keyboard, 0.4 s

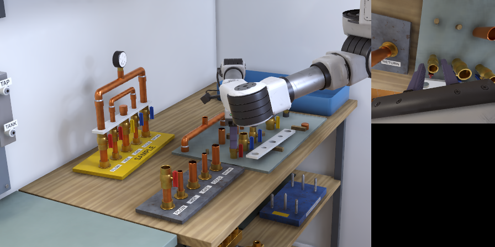R 118 696 1721, 0 100 0, 9 0 100, 36. Base. Camera 756, -1 34 94, 100 4 0

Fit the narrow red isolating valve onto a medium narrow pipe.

> x36
